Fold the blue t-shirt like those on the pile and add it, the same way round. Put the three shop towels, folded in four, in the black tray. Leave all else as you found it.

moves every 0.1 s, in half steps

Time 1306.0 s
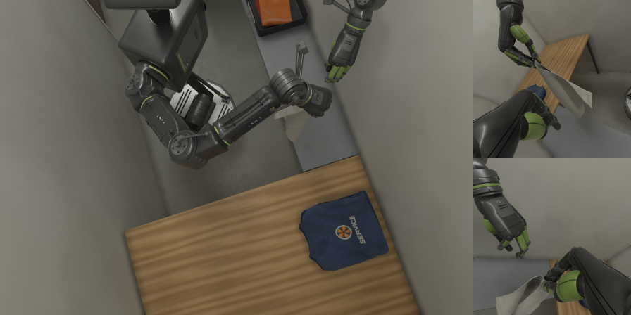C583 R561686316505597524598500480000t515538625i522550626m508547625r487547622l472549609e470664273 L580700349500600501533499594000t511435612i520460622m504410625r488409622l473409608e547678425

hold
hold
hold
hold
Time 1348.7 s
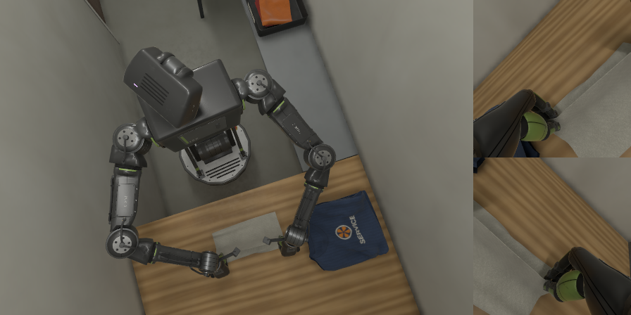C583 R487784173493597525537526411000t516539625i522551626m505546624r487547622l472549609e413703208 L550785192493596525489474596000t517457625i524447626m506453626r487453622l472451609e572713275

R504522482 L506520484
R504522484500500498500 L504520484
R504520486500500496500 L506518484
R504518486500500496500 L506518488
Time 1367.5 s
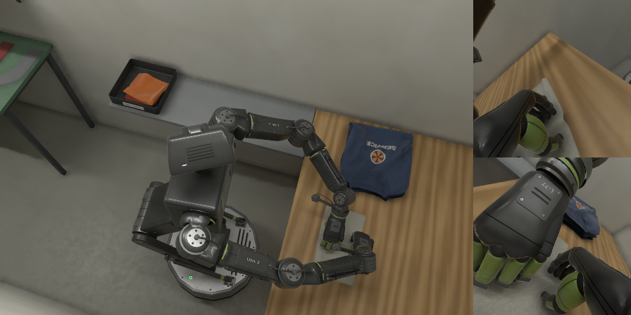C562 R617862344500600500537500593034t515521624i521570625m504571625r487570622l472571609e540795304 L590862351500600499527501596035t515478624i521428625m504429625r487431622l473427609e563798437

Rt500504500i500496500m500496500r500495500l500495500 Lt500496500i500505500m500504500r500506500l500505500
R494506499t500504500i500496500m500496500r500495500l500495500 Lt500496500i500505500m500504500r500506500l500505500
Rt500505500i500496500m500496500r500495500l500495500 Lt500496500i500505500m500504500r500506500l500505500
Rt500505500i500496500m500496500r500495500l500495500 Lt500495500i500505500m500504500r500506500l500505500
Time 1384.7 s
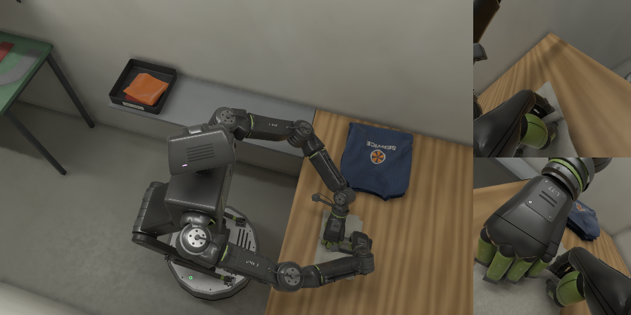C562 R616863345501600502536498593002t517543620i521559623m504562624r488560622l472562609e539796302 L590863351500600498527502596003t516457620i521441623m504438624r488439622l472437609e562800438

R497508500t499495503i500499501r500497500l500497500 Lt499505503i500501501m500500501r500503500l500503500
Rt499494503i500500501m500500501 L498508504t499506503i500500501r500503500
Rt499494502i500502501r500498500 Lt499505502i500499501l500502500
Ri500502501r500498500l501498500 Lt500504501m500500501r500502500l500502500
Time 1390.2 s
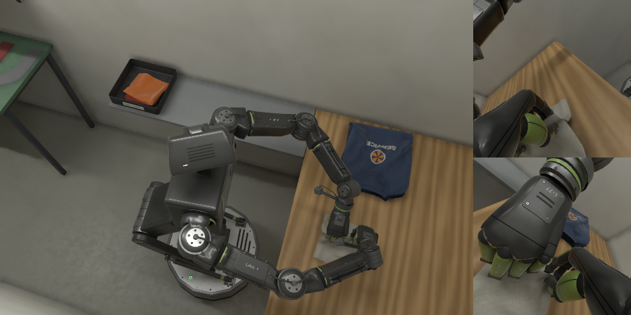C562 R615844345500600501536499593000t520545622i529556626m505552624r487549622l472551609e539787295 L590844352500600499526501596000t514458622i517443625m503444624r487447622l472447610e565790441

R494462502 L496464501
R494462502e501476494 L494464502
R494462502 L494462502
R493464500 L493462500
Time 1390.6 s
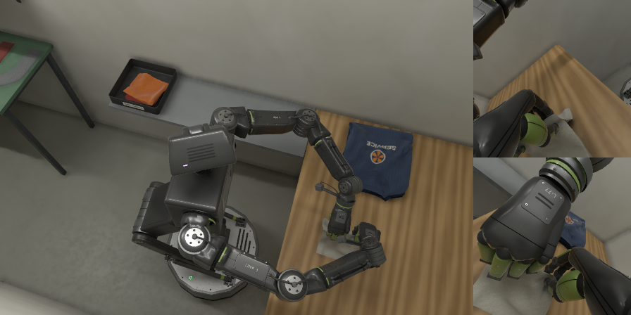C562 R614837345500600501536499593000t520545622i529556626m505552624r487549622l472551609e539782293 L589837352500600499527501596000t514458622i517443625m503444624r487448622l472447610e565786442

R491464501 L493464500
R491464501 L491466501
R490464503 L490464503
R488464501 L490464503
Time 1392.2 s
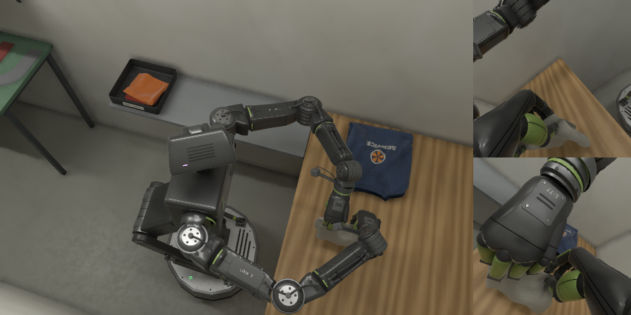C562 R604808346500600499537501593000t520545622i529556626m505552624r487549622l472551609e535768283 L579808353500600500527500596000t514458622i517443625m503444624r487448622l472447610e566772446

R485474503 L484474502
R487480502 L487480502
R488486501 L488486501
hold
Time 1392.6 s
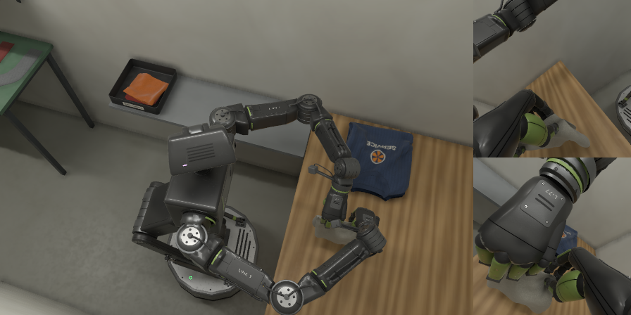C562 R602804346500600499536501593000t520545622i529556626m505552624r487549622l472551609e534766282 L577804353500600500527500596000t514458622i517443625m503444624r487448622l472447610e566770446

hold
hold
hold
L498498501
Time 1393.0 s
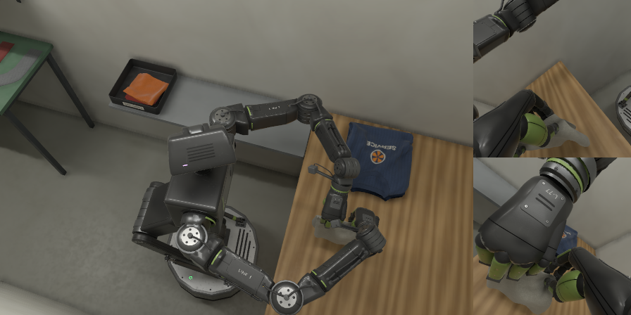C562 R602804346500600499536501593000t520545622i529556626m505552624r487549622l472551609e534766282 L576804353500600500528500596000t514458622i517443625m503444624r487448622l472447610e566770446

R498498501
R500498503
hold
hold
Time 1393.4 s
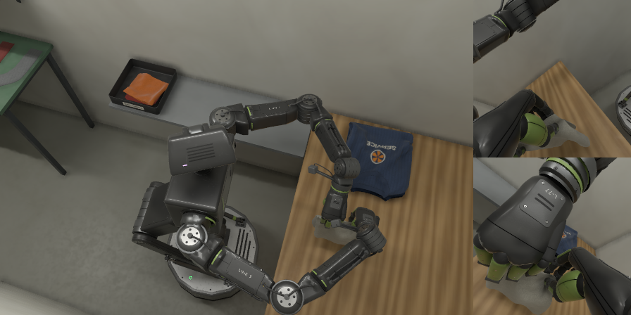C562 R602804347499600499536501593000t520545622i529556626m505552624r487549622l472551609e534766282 L577804353500600500528500596000t514458622i517443625m503444624r487448622l472447610e566770446

hold
hold
hold
hold
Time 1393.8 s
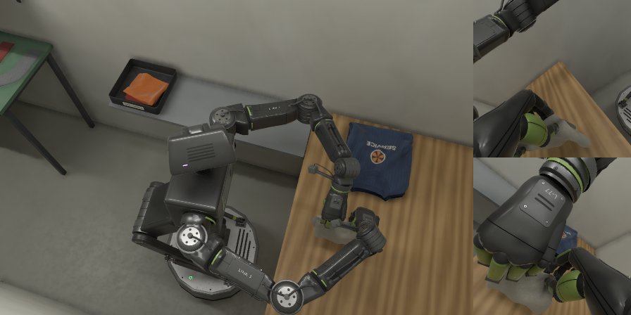C562 R602804347499600499536501593000t520545622i529556626m505552624r487549622l472551609e534766282 L577804353500600500528500596000t514458622i517443625m503444624r487448622l472447610e566770446

hold
hold
hold
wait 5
B497501504
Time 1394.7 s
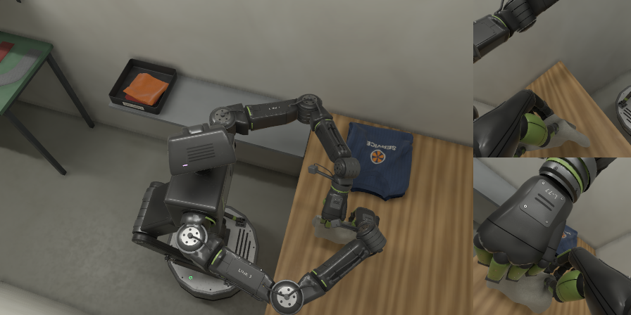C562 R602804347499600499536501593000t520545622i529556626m505552624r487549622l472551609e534766282 L577804353500600500527500596000t514458622i517443625m503444624r487448622l472447610e566770446

B491503513
B482506525
B474509537
B466511548
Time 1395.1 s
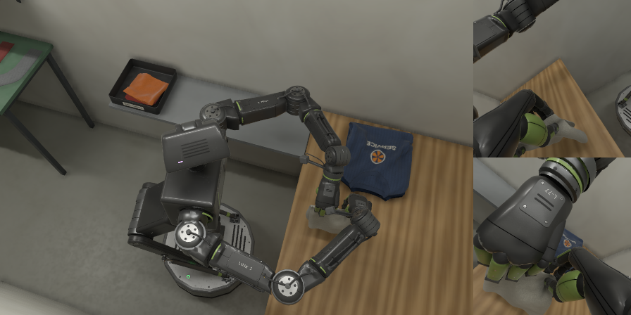C562 R597804362499600500528501596000t520545622i529556626m505552624r487549622l472551609e534765290 L571804367500600501519499598000t514458622i517443625m503444624r487448622l472447610e555770457

B459512557
B454514565
B450515571
B447515575
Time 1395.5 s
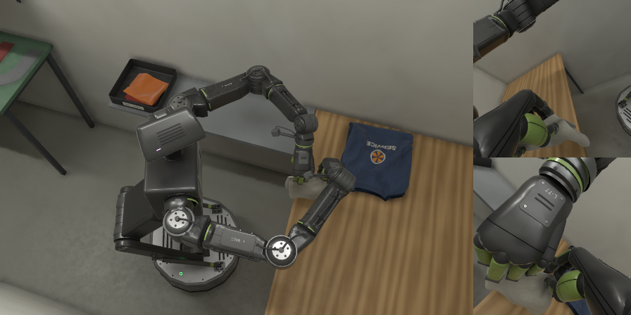C562 R578804398500600499509501600000t520545622i529556626m505552624r487549622l472551609e532765313 L552804397499600500499500600000t514458622i517443625m503444624r487448622l472447610e521770481

R497498500 B445515577
B444516578
L498498497502502499500 B445516576
B449515573
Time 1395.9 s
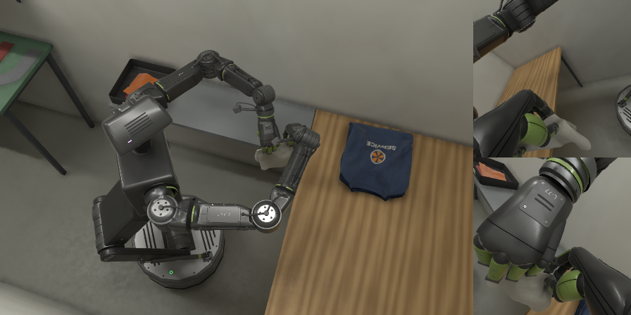C562 R548804433500600499486501599000t520545622i529556626m505552624r487549622l472551609e523766340 L522804427500600500477500597000t514458622i517443625m503444625r487448622l472447610e473770500

Rr500499500 L500498497 B453514567
Ri491480492 B458512560
B464511551
Rt501526486i495478491l500499500 B471509541
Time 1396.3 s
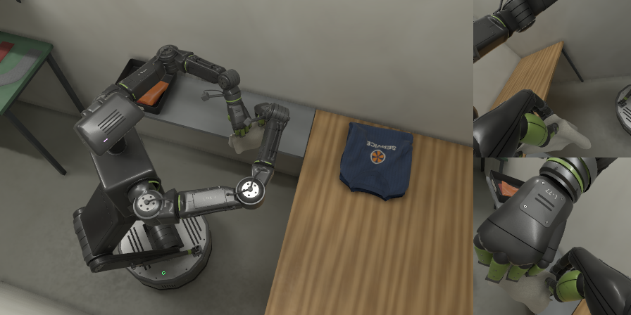C562 R522804454500600499469501595000t518546622i517560627m505551624r487548622l472551609e512766360 L498804443500600501461499592000t514458622i517443625m503444625r487448622l472447610e434770507

Ri502474489m500493497 B479507529
B488504517
B496502507
B499504507
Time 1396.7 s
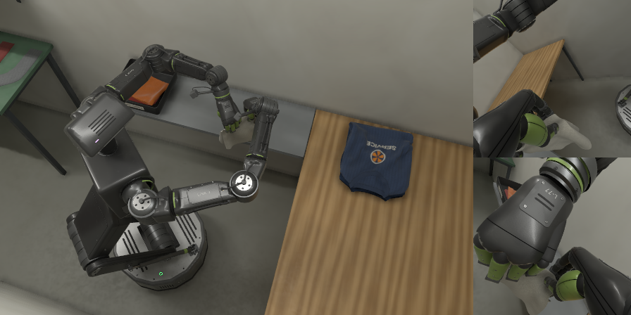C562 R514804459500600499464501593000t520547622i519560627m504550624r487548622l472550609e507766366 L491804447500600501457499590000t514458622i517443625m503444625r487448622l472447610e421770508

Rm500494497 B499510516
B498516528
Ri500473489 B496522538
Rt499526485r500499500 B494528547
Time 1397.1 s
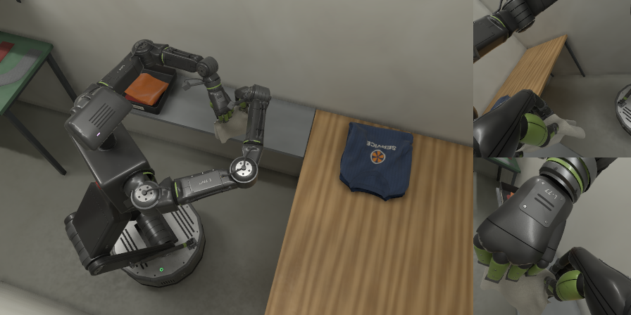C562 R503804476500600499456501590000t521547622i521560627m504548623r487548622l472550609e505766379 L481804462499600501448499586000t514458622i517443625m503444625r487448622l472447610e408770515

Rl500499500 B493533555
B492537563
B491540569
B491543574
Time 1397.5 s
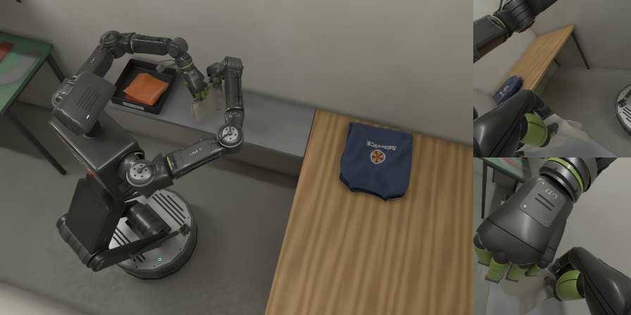C562 R473804507500600499439501580000t521547622i521560627m504547623r487547622l472549609e494766411 L454804489499600501433499574000t514458622i517443625m503444625r487448622l472447610e374770527

B490545577
B489546580
B489547581
B490547580
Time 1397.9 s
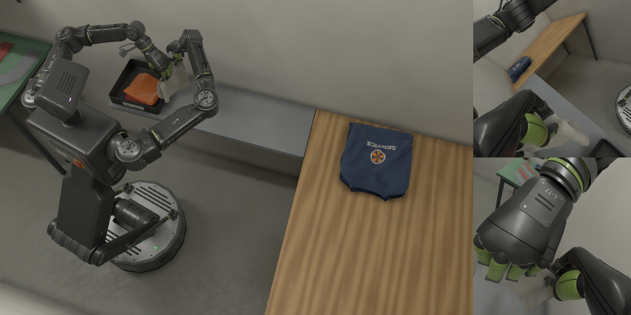C562 R428804537501600499422501563000t521547622i521560628m504547623r487547622l472549609e472766448 L414804515499600500417499556000t514458622i517443625m503444625r487448622l472447610e328770533

B490545577
B490543573
B491540569
B492536562
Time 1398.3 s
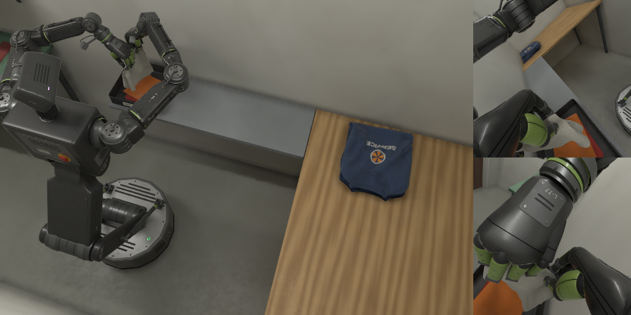C562 R382804555501600499410501545000t521547622i521560628m504547622r487547622l472549609e444766478 L373804530500600500407500537000t514458622i517443625m503444625r487448622l472447610e285770528

B493532555
B495527546
B496521537
B497515527
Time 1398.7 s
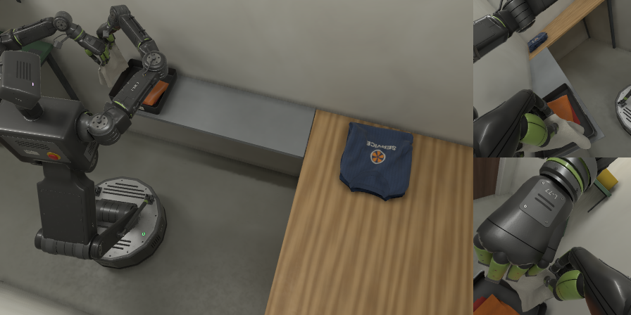C562 R354804560501600499405501532000t522547622i521560628m504547622r487547622l472549609e423766494 L348804534500600500403500524000t514458622i517443625m503444625r487448622l472447610e258770520

B498510516
B500504506
hold
hold
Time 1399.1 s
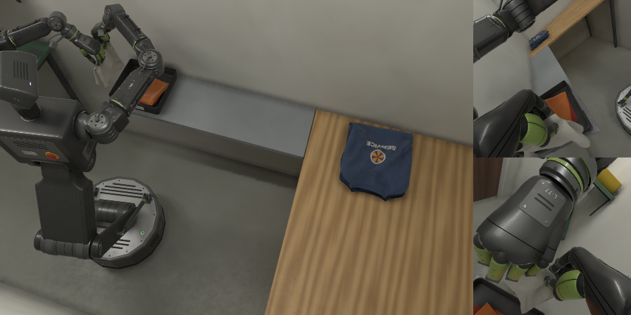C562 R350804561501600500405501531000t522547622i521560628m504547622r487547622l472549609e418766496 L345804535499600500403499523000t514458622i517443625m503444625r487448622l472447610e253770518

hold
hold
hold
hold
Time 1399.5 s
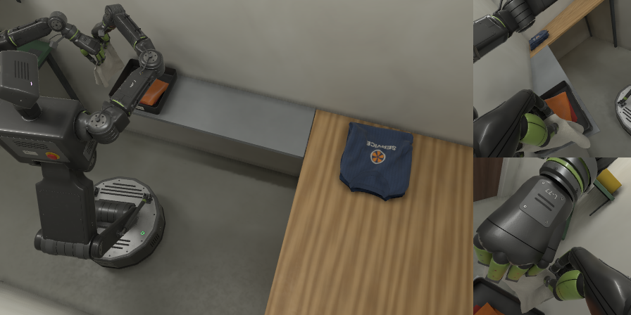C562 R350804560501600500405501531000t522547622i521560628m504547622r487547622l472549609e418766496 L345804535499600500403499523000t514458622i517443625m503444625r487448622l472447610e253770518

hold
hold
hold
hold
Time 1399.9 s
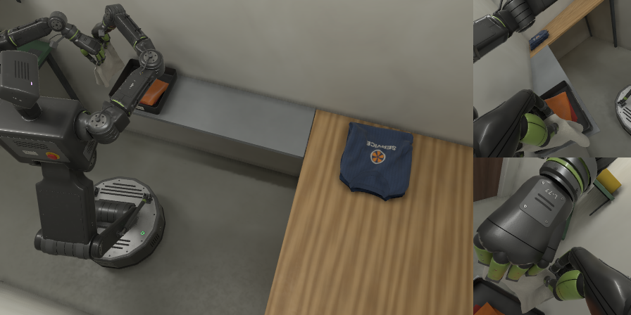C562 R350804561501600500405501531000t522547622i521560628m504547622r487547622l472549609e418766496 L345804535499600500403499523000t514458622i517443625m503444625r487448622l472447610e253770518

hold
hold
R494500502 L491500501
R486502508 L485502506
R479504512 L478504511
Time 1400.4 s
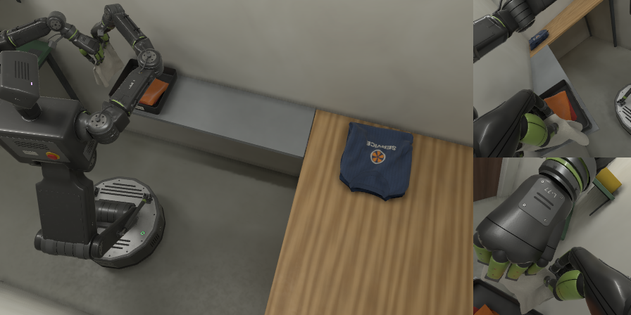C562 R349805561501600500405501531000t522547622i521560628m504547622r487547622l472549609e417766497 L343805535499600500403499523000t514458622i517443625m503444625r487448622l472447610e252770518

R474506516500502500500 L470506514
R473508517 L469510515
R474512516 L470512514
R479514515503500500500 L473514514500502500500
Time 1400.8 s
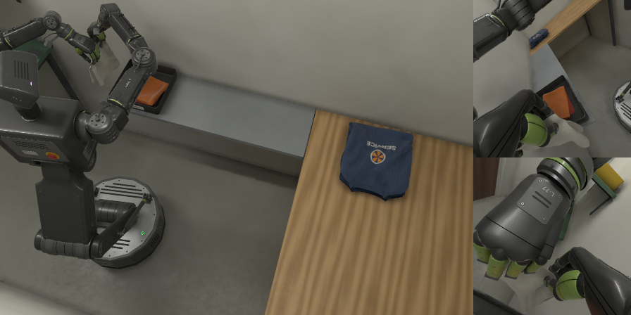C562 R343807566501600499405501532000t522547622i521560628m504547622r487547622l472549609e411767500 L336807540499600500403499523000t514458622i517443625m503444625r487448622l472447610e248772517

R485516513503502500500 L478514511
R493516510 L489518508
R499518508501502502500 L495520506502500499500
R502524506501502502500 L498524504502502499500
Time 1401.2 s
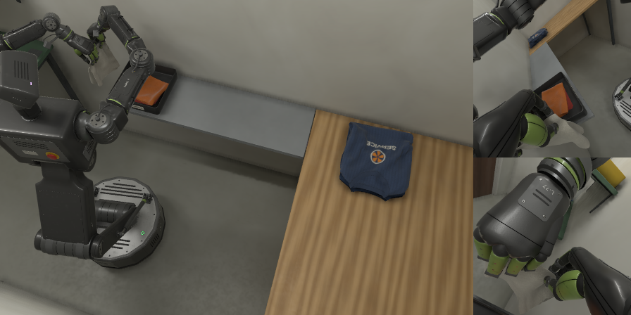C562 R341812569500600500406500533000t522547622i522560628m504547622r487547622l472549609e408769501 L334812542500600501403500524000t514458622i517443625m503444625r487448622l472446610e246775516

R503528505500504500500 L501528504500504500500
R503532505 L501534504i503519492
R503536505500504500500 L501536504500502500500e506514501
R505538504 L500536503500504500500
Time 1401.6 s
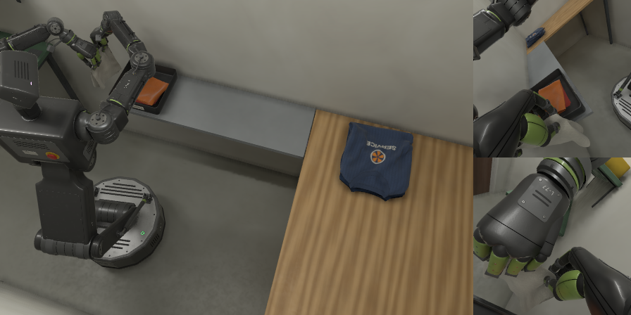C562 R342819570500600500406500535000t522547622i522560628m504547622r487547622l472549609e407773502 L334819544500600500403500526000t518458623i525444625m503444625r487447622l472446610e247779516

R505534504502504499500 L501534502t502471485
R506532501502504499500e498512501 L500532500500502500500
R506526501e500508497 L502528499500502500500i494518492
R509520499501502502500 L507522495l500501499
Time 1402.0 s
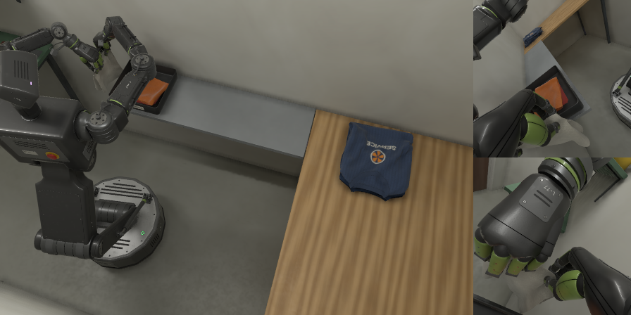C562 R342826570500600500407500537000t522547622i522560628m504547622r487547622l472549609e408776501 L334826544500600500404500528000t516457622i520442625m503444624r487447622l472446610e248782516

R514518495 L511518492500502500500i497520492
R521516492 L520514491
R529512489 L528512488r500502500
R535510487 L534510486i491517492m501510496r500503500l500502500
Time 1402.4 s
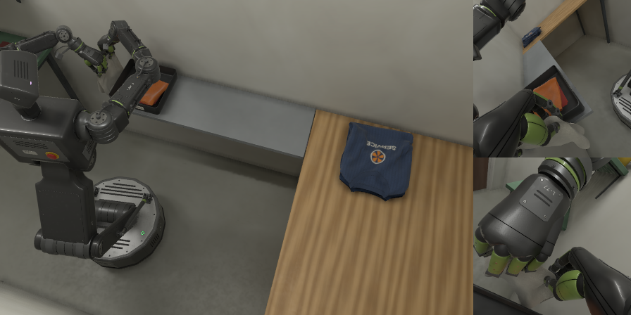C562 R347830569500600500407500537000t521547622i522560628m504547622r487547622l472549609e411779500 L339830543500600500404500528000t517457623i529446625m503444625r487448622l472446609e251784517

R537510486 L537510483t503471485i490516493
R538508488 L537508483t504471485i493518492
R538506488 L536508485i498521491r501502499
R535506487 L534506486
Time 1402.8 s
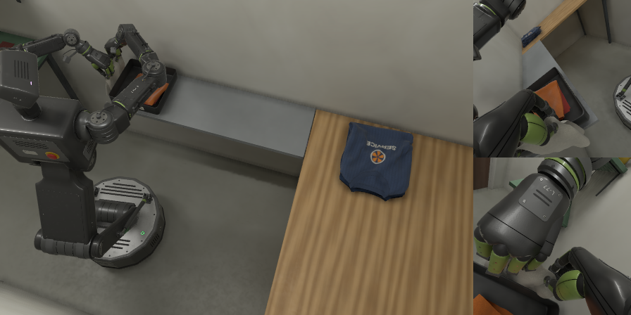C562 R355832567500600500407499537000t521547622i522560628m504547622r487547622l472549609e418781496 L347833540500600499404500528000t513457622i519443626m503445625r487449622l471448609e256786518

R532506487 L532504487
R530504486e519498489 L532502487m502510495e523496505
R531502488 L531502488
R531500488 L531502488t507471485l501501500
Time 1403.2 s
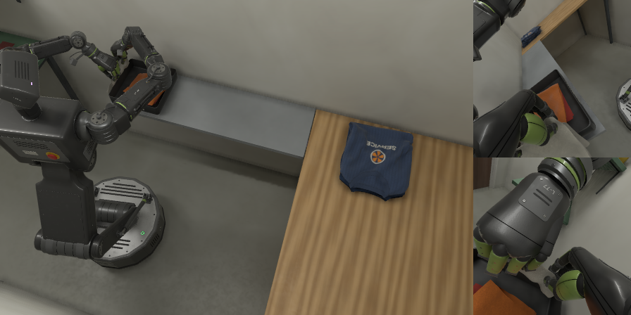C562 R362834564500600500407499537000t521547622i522560628m504547622r487547622l472549609e423781493 L354834538500600500404500528000t512457622i518443626m503444625r487449622l471448609e262786519

R532502487 L531502488502500499500
R531504485 L531504485
R530504486 L530504486
R531502488 L531504488
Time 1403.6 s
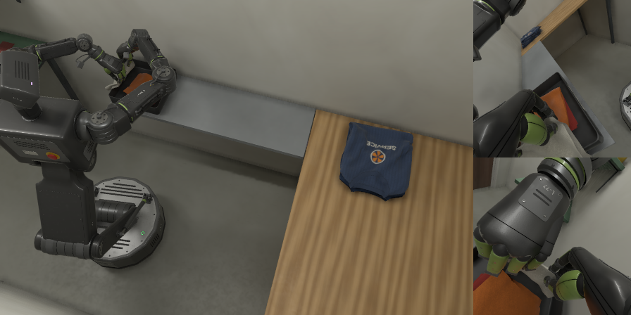C562 R369835562499600500407499537000t521547622i522560628m504547622r487547622l472549609e428782490 L361835536500600500404500528000t512457622i518443626m504444625r487449622l471449609e267786519

R531504488 L529504489
R531506488 L530504486
R528506488 L528504488
R526506489 L526506489
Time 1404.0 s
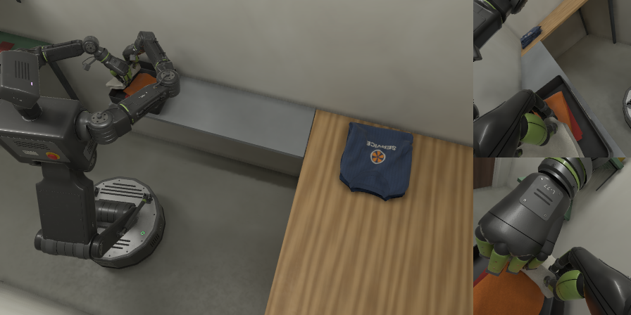C562 R376837560499600500407499537000t521547622i522560628m504547622r487547622l472549609e432783486 L368836533500600500404500529000t512457622i518443626m504444625r487449622l471449609e273787519

R522504489 L522506489
R517502493 L517504493
R511502495 L513502494
R507500495 L507500495
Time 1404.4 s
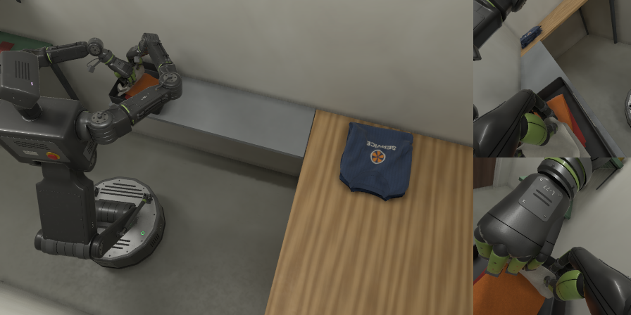C562 R380838559500600500407499537000t521547622i522560628m504547622r487547622l472549609e434784484 L372838532500600500404500528000t512457622i518443626m504444625r487449622l471449609e277788519

Re500492503
hold
hold
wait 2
L496498498
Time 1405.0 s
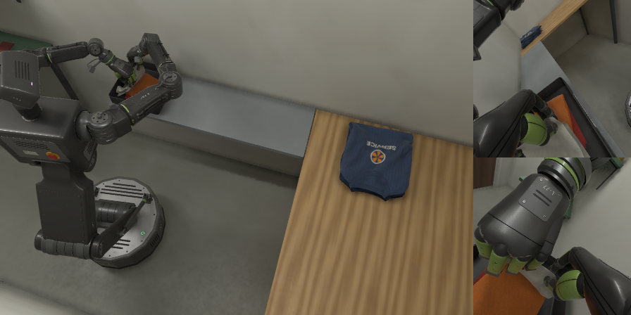C562 R380838559500600500407500537000t521547622i522560628m504547622r487547622l472549609e435783484 L372838532500600500404500528000t512457622i518443626m504444625r487449622l472449609e278788519

hold
L496496498
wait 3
R500500497 L500500497
R505502497 L505502497
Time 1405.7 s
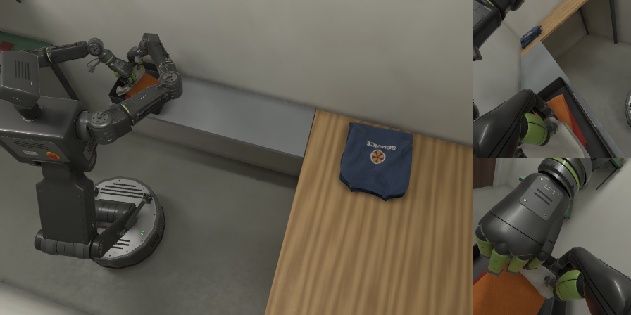C562 R380838558500600500407500537000t521547622i522560628m504547622r487547622l472549609e435783484 L372838532500600500404500528000t512457622i518443626m504444625r487449622l472449609e277788519

R509504496499502498500 L509504496e514498500
R511504495 L511506495e514496500
R513506494 L513506494
R514508492 L514508492
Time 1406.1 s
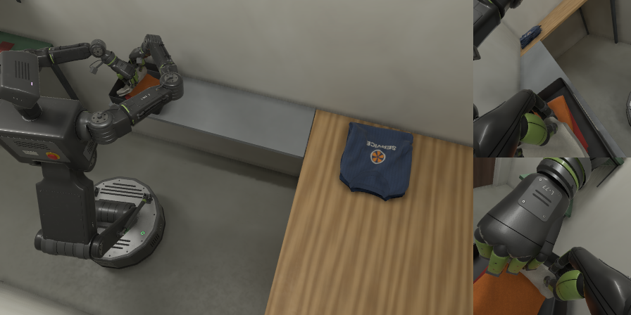C562 R383839558500600500408500538000t521547622i522560628m504547622r487547622l472549609e436783483 L374839531500600500404500529000t512457622i518443626m504444625r487449622l472449609e280788519

R515508494 L514508492500502500500
R515510494500502500500 L513508494
R515510494 L514510495
R515508494 L515510494
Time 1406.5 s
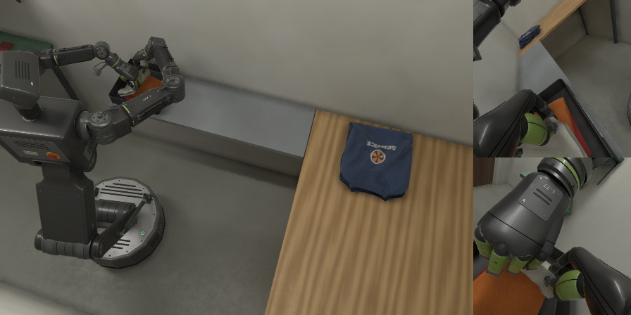C562 R387842557500600500408500539000t521547622i522560628m504547622r487547622l472549609e438785481 L378842531500600500404500529000t512457622i518443626m504444625r487449622l472449609e284789518

R515508494 L514510492
R514510492500502497500 L513508494503502500500
R514510492 L513510494
R514510492500502500500 L513510494
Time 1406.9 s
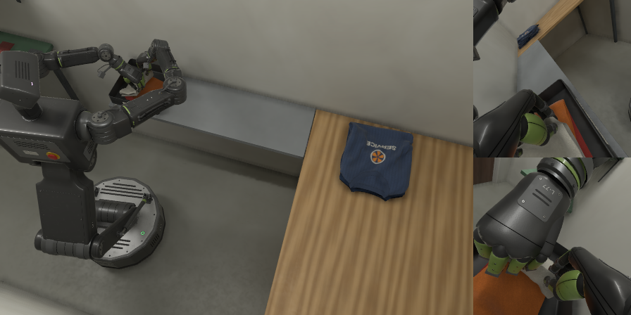C562 R390845556501600500408501540000t521547622i522560628m504547622r487547622l472549609e439785479 L381845530500600500405499530000t512457622i518443626m504444625r487449622l472449609e288791517

R513510494 L513510494
R514510495 L511510495500502500500
R514512495 L511512495
R514512492500502500500 L513510494
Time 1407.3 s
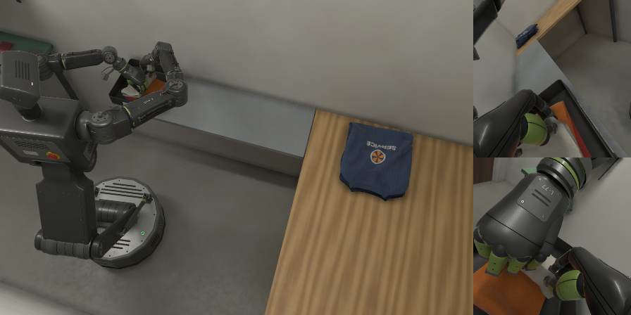C562 R394848555500600500408501540000t521547622i522560628m504547622r487547622l472549609e440787478 L385848529499600500405499531000t512457622i518443626m504444625r487449622l472449609e291792516

R514510492 L513510494
R513508494502502499500 L513510494500502500500
R511508495 L509510496
R511508495500502500500 L509508496500502497500
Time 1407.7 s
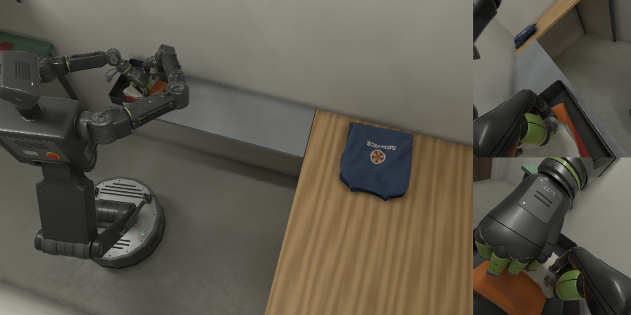C562 R397850554501600500409501541000t521547622i522560628m504547622r487547622l472549609e441788476 L388850528499600500405499532000t512457622i518443626m504444625r487449622l472449609e295794514

R509506496 L507506495
R505504497 L505504497500502500500
hold
R499498498
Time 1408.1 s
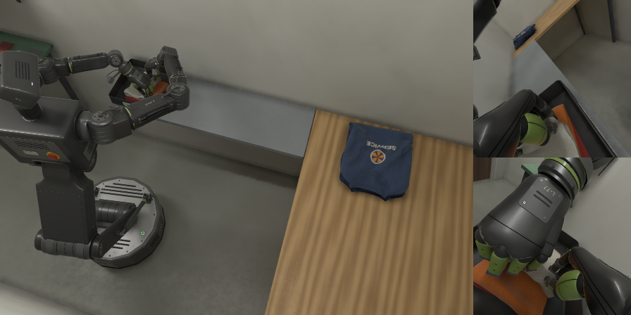C562 R399852553500600500409500542000t521547622i522560628m504547622r487547622l472549609e442789475 L389852528500600500406500533000t512457622i518443626m504444625r487449622l472449609e297795513

hold
hold
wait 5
Rt498522488i498476490m501499499r500502500l500502500 Lt506474487i502519492m501508496r500500499l500499500
Rt496505496i499489495m500508501r500508500l499508501 Lt505491495i502508496m501500498r500493500l499494500
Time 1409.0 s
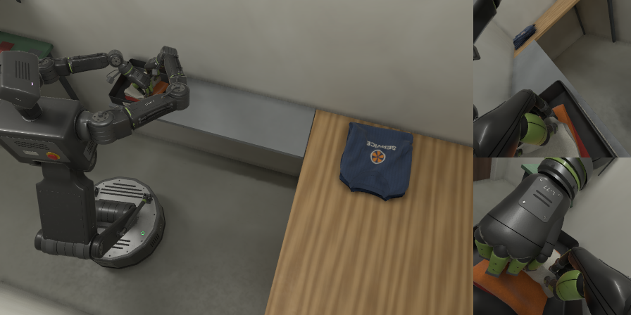C562 R399852553500600500409500542000t521547622i521561627m504547623r487548622l472550609e442789475 L389852528500600500406500533000t513457623i519443626m504444626r487449622l471448609e297795513

Rt494486502i500503498m500512502r499518501l499518501 Lt503510501i503494499m500491500r500488500l499485501
Rt494478503i500509499m500516502r500514500l500516500 Lt502518502i502489500m500488500r500484500l501487500
Rt495477503i500510499m500517502r501508499l501512499 Lt501520502i501488500m500489500r500489500l501490500
Rt498488501i500505499m500510501r501507500l501506499 Lt500511501i500493500m500495500r500494500l501493499
